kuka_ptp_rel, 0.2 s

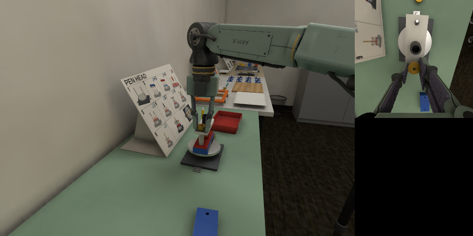R joints -49 111 83 93 68 95 55, 742 -11 941, 0 0 -100, -98 20 0, 25. Torso joints 590. Camera 761 541 1186, 9 -92 -38, -100 -9 -2

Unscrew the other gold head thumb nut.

PTP_REL {A1 -0.01, A2 0.21, A3 0.13, A4 -0.08, A5 -0.20, A6 -0.11, A7 -25.71}
GRIP(0.1)
